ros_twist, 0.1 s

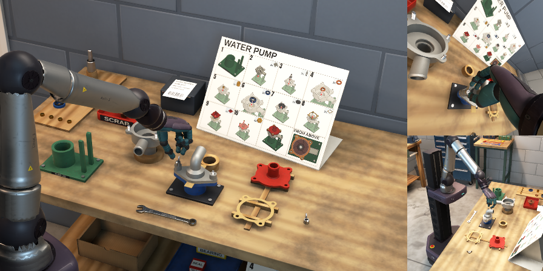R 552 -43 117, 4 -17 -98, 100 -7 5, 15, tips 16 32 124, 24 62 126, 6 61 125, -10 40 66, -21 39 60. Base. Camera -594 -1039 1187, 65 51 -56, 63 -78 2

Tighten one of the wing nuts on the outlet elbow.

twist: {linear: {x: -0.002, y: -0.003, z: 0.005}, angular: {x: 0.05, y: 0.15, z: 0.78}}
gripper: {position: 0.014}
thumb: {thumb_x: 0.000, thumb_y: 0.000, thumb_z: 0.000}
index: {index_x: 0.000, index_y: 0.000, index_z: 0.000}
middle: {middle_x: 0.000, middle_y: 0.000, middle_z: 0.000}
ring: {ring_x: 0.000, ring_y: 0.000, ring_z: 0.000}
little: {little_x: 0.000, little_y: 0.000, little_z: 0.000}
cmd_vel: {linear: {x: 0.000, y: 0.000}, angular: {z: 0.00}}
